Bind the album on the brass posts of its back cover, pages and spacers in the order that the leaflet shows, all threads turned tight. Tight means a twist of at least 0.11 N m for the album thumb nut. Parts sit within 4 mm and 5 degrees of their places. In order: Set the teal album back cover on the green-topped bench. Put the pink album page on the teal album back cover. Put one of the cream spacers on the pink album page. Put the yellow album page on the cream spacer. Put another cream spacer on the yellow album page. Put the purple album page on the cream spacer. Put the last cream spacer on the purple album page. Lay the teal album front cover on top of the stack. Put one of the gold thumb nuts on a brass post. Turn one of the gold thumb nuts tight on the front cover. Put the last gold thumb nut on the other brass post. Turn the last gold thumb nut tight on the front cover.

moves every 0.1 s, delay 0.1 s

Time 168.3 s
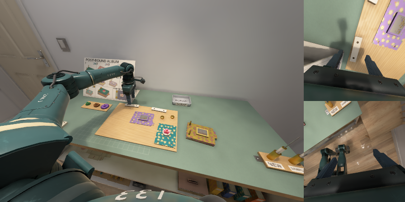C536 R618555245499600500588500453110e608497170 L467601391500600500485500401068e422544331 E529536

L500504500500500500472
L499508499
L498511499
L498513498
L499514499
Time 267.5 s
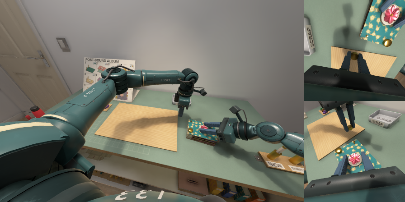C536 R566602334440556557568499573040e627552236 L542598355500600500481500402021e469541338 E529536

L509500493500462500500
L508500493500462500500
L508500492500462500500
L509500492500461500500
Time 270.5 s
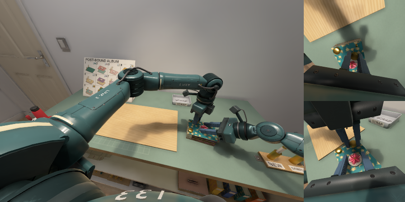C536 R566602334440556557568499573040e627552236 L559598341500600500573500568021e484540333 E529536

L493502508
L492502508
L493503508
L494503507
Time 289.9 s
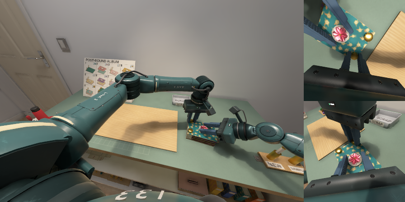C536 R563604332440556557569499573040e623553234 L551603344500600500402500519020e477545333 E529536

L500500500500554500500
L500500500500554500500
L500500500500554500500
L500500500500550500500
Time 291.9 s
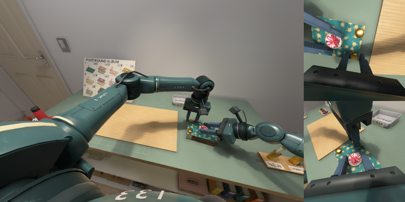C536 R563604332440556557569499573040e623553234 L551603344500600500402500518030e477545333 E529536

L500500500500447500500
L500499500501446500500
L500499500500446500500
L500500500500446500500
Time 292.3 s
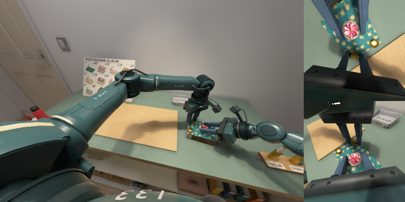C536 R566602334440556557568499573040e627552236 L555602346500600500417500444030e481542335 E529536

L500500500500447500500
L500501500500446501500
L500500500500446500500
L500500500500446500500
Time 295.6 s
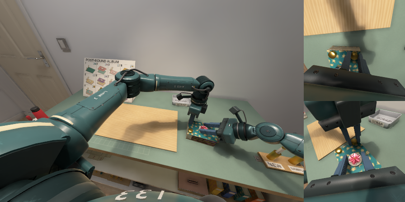C536 R563604332440556557569499573040e623553234 L551603344500600500559500581021e477543333 E529536

L500500500500554500500
L500500500499554500500
L500500500499553500500
L500500500500553500500
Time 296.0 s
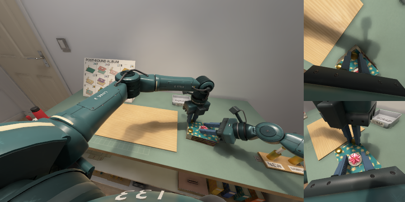C536 R563604332440556557569500573040e623553234 L551603344500600500600500507021e477544333 E529536

L500500500500554500500
L500500500500554500500
L500500500500554500500
L500500500500553500500
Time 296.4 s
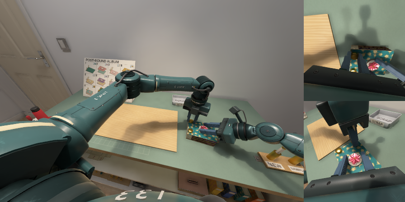C536 R563604332440556557569499573040e623553234 L551604344500600500576500435021e477544333 E529536

L500500500499554500500
L500500500499554500500
L500500500500554500500
L500500500500553500500
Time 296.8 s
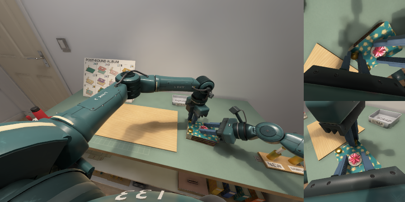C536 R563604332440556557569500573040e623553234 L551604344500600500508500400021e477544333 E529536

L500500500499553500500
L500500500499554500500
L500500500499554500500
L500500500500554500500
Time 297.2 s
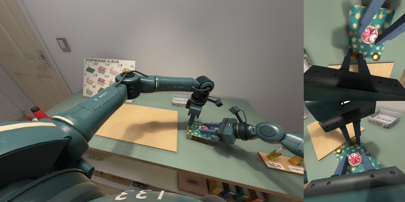C536 R563604332440556557569500573040e623553234 L551604344500600500436500423021e477545333 E529536

L500500500500554500500
L500500500499554500500
L500500500499553500500
L500500500500554500500
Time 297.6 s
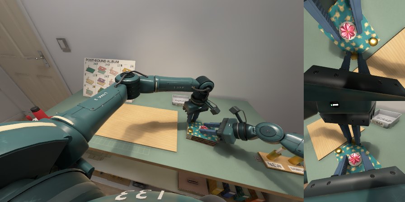C536 R563604332440556557569500573040e623553234 L551604344500600500400500491021e477545333 E529536

L500500500500554500500
L500500500500554500500
L500500500500553500500
L500500500500554500500
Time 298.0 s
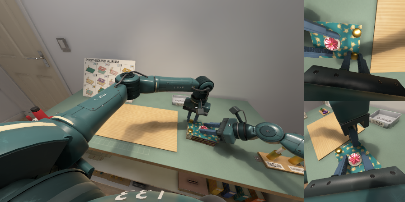C536 R563604332440556557569499573040e623553234 L551604344500600500422500563021e477545333 E529536

L500500500500550500500
L500500500500532500500
hold
L500500500500502500500
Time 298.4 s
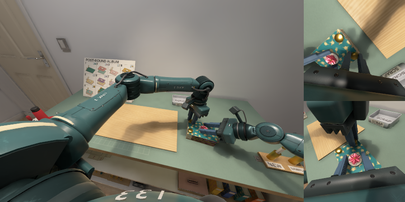C536 R563604332440556557569499573040e623553234 L551604344500600500469500595021e477545333 E529536

hold
L500500500500500500510
L500500500500500500509
hold
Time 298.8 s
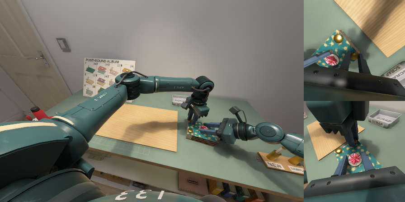C536 R563604332440556557569499573040e623553234 L551604344500600500469500595030e477545333 E529536

hold
L500500500500497500500
L500500500500479500500
L500500500500459500500
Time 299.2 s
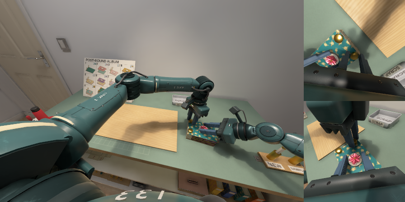C536 R563604332440556557569499573040e623553234 L551604344500600500465500594030e477545333 E529536

L500500500500448500500
L500500500500446500500
L500500500500446501500
L500500500500446501500
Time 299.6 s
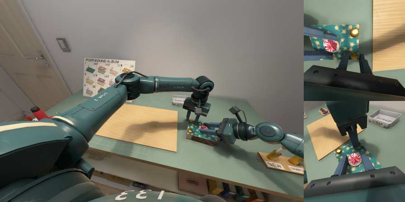C536 R563604332440556557569499573040e623553234 L551604344500600500411500546030e477545333 E529536

L500500500500447500500e501496501
L500500500500446500500
L500499500501446500500
L500499500500447500500
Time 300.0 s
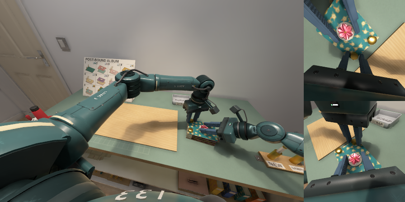C536 R566602334440556557568499573040e627552236 L555602346500600500408500461030e481542335 E529536

L500500500500447500500
L500501500500446500500
L500501500500446500500
L500500500500447500500
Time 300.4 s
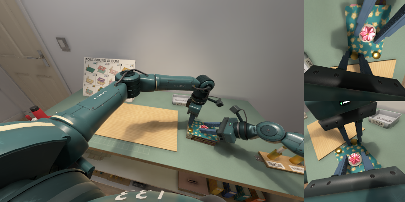C536 R566602334440556557568499573040e627552236 L555602346500600500462500408030e481543335 E529536

L500500500500446500500
L500500500500446501500
L500500500500447501500
L500500500501447500500
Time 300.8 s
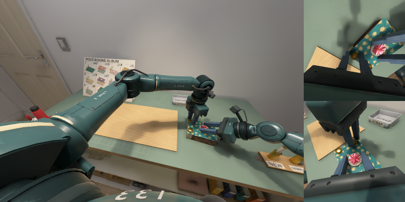C536 R566602334440556557568499573040e627552236 L555602346500600499537500407030e481542335 E529536

L500500500501446500500
L500500500500446500500
L500500500500446500500
L500500500500447500500
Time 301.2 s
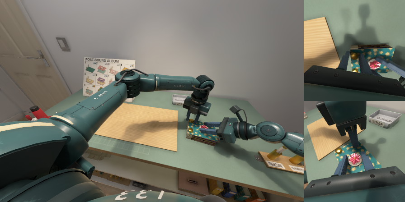C536 R566602334440556557568499573040e627552236 L555602346500600500592500460030e481542335 E529536

L500500500500447501500
L500499500500447501500
L500499500500446500500
L500500500501446500500
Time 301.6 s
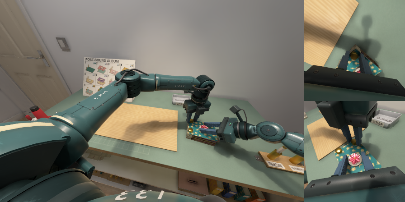C536 R566602334440556557568499573040e627552236 L555602346500600500594500535030e481542335 E529536

L500500500500446500500
L500500499500446500500
L500500500500447500500
L500500500500450501500e501494499
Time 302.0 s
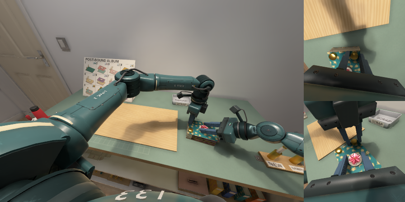C536 R566602334440556557568499573040e627552236 L555602346500600500542500591030e481542335 E529536

L500500500500468500500
L500500500500487500500
hold
hold
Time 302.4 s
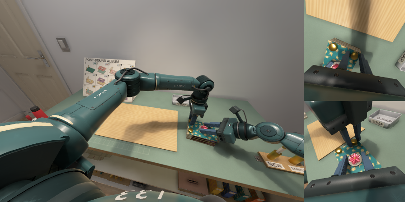C536 R566603334440556557568499573040e627552236 L555602346500600500514500599030e481541335 E529536

L500500500500501500470
hold
L500500500500500500500
hold
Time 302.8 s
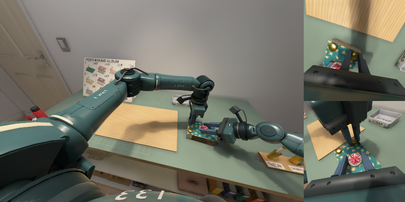C536 R566603334440556557568499573040e627552236 L555602346500600500514500599020e481541335 E529536

L500500500500503500500
L500500500500522500500
L500500500500542500500
L500500500500551500500
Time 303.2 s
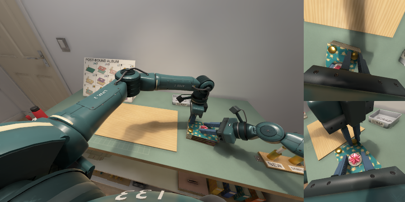C536 R566603334440556557568499573040e627552236 L555602346500600500543500590020e481541335 E529536

L500500500500553500500
L500500500500553500500
L500500500500554500500
L500500500499554500500
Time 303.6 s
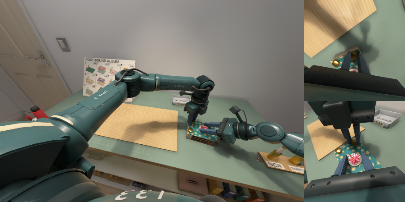C536 R566603334440556557568499573040e627552236 L555602346500600500594500535020e481542335 E529536

L500500500499554500500
L500500500500553500500
L500500500500553499500
L500500500500554499500
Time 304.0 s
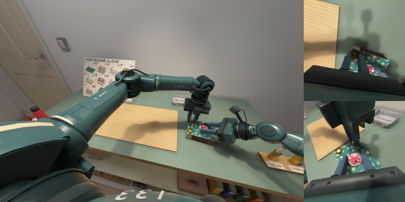C536 R566603334440556557568499573040e627552236 L555602346500600500591500459020e481542335 E529536

L500500500499554500500
L500500500499554500500
L500500500499554499500
L500500500500554499500
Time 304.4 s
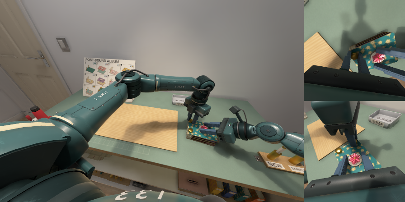C536 R566603334440556557568500573040e627552236 L555603346499600500545500411020e481543335 E529536

L500500500500553500500
L500500500499554500500
L500500500499554500500
L500500500499553500500
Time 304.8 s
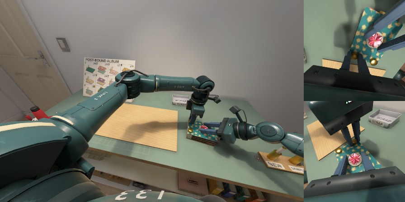C536 R566603334440556557568500573040e627552236 L555603346500600500461500408020e481543335 E529536

L500500500499554500500
L500500500499554500500
L500500500500554500500
L500500500500553500500
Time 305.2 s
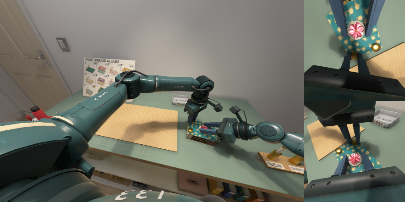C536 R567603334440556557568500573040e627552236 L555603346500600500407500462020e481544335 E529536

L500500500500553500500
L500500500499554500500
L500500500500554501500
L500500500500554500500
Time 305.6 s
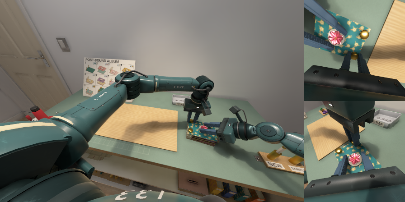C536 R566603334440556557569500573040e627552236 L555603346500600500404500529020e480544335 E529536

L500500500500554500500
L500500500500553500500
L500500500500550500500
L500500500500533500500
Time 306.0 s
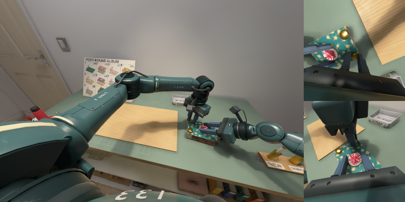C536 R566603334440556557568500573040e627552236 L555603346500600500459500591020e481544335 E529536

hold
hold
hold
L500500500500500500510
hold
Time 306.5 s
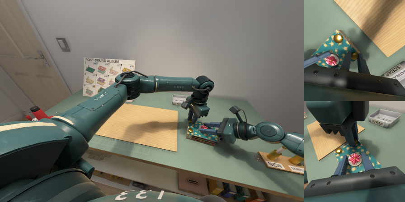C536 R566603334440556557568500573040e627552236 L555603346500600500469500595020e481544335 E529536

hold
hold
L500500500500488500500
L500500500500468500500
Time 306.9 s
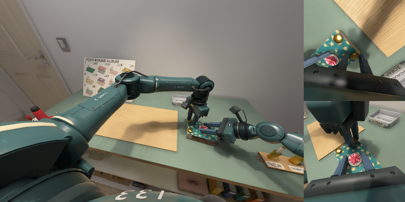C536 R566603334440556557568500573040e627552236 L555603346500600500468500595030e481544335 E529536

L500500500500453500500
L500500500500447500500
L500500500500446500500
Re500500500 L500500500500446500500e501496500
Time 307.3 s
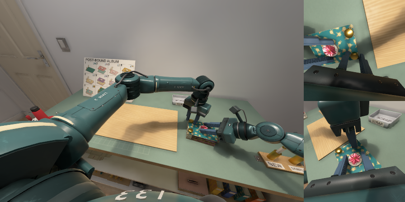C536 R566603334440556557568500573040e627552236 L555603346500600500416500554030e481544335 E529536

L500500500500447500500
L500500500500446500500
L500500500500446501500
L500500500500447501500
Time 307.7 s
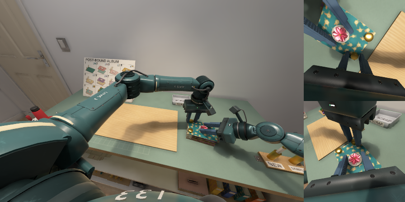C536 R566603334440556557568500573040e627552236 L555603346500600500402500480030e481543335 E529536

L500500500500446500500
L500500500501446500500
L500500500501446500500
L500500500500447500500
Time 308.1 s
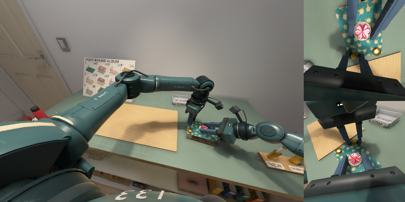C536 R566603334440556557568500573040e627552236 L555603346500600500444500417030e481543335 E529536

L499500500500446500500
L500500500500446500500
L500500500500447500500
L500500500500446500500
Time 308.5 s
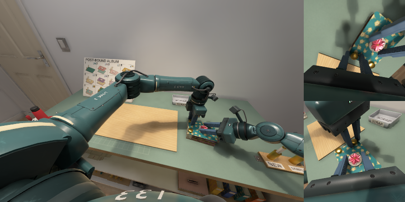C536 R566603334440556557568500573040e627552236 L555603346500600500519500402030e481543335 E529536

L500500500500446501500
L500500500500447501500
L500500500501447500500
L500500500501446500500
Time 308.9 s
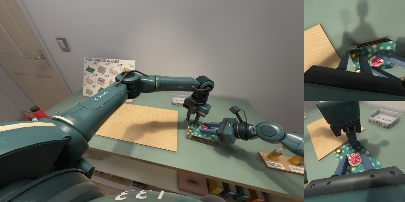C536 R566603334440556557568500573040e627552236 L555603346500600500582500443030e481543335 E529536

L500499500500446500500
Re500500500 L500499500500446500500e501496500
L500500500500447500500
L500500499500446500500
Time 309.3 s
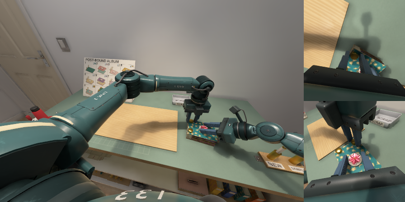C536 R566603334440556557568500573040e627552236 L555603346500600500599500517030e481542335 E529536

L500501499500446500500
L500500500500446501500
L500500501500447501500
L500500500500447500500
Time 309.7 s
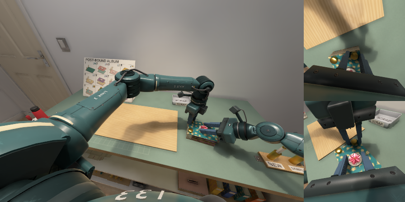C536 R566603334440556557568500573040e627552236 L555603346500600500566500575030e481542335 E529536

L500500500500458500500
L500500500500478500500
hold
hold
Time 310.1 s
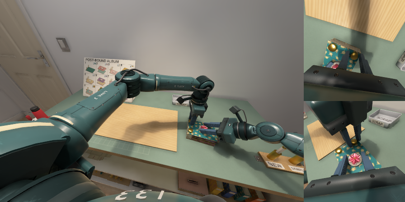C536 R566603334440556557568500573040e627552236 L555603346500600500514500599030e481542335 E529536

hold
L500500500500500500495
hold
L500500500500500500495
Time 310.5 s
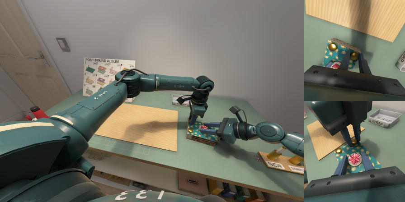C536 R566603334440556557568500573040e627552236 L555603346500600500514500599025e481542335 E529536

hold
L500500500500500500495
hold
L500500500500500500495
hold
L500500500500512500500
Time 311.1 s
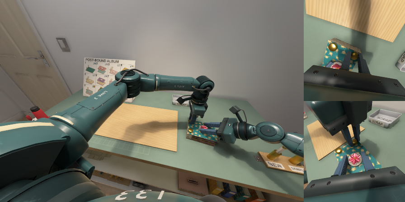C536 R566603334440556557568500573040e627552236 L555603346500600500514500599021e481542335 E529536

L500500500500533500500
L500500500500548500500
L500500500500553500500
L500500500500554500500
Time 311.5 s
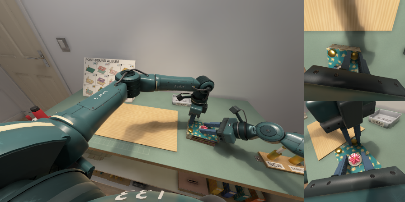C536 R566603334440556557568500573040e627552236 L555603346500600500559500581021e481542335 E529536

L500500500500554500500
L500500500499554500500
L500500500499554500500
L500500500500553500500
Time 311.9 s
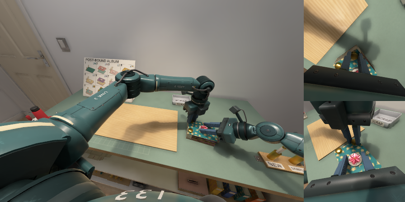C536 R566603334440556557569500573040e627552236 L555603346500600500597500525021e481543335 E529536

L500500500500553499500
L500500500500554499500
L500500500500554500500
L500500500500554500500
